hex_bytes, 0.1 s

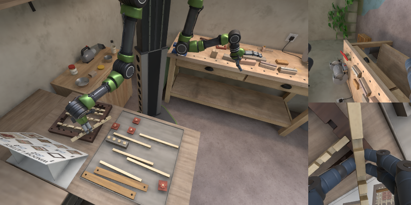R -376 788 459, 10 99 -11, 67 -15 -73, 7, tips 0 -12 144, 12 12 146, -12 12 146. L 711 565 903, 87 42 -27, -40 91 13, 126, tips 0 75 145, 12 -74 147, -12 -74 147. Base. Camera 882, 3 75 66, 100 -4 0

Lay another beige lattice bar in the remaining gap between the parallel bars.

7AB7397E67F77E093DFFF800800800800800800800800800800800800800800800000800800800800800800800800800800800800
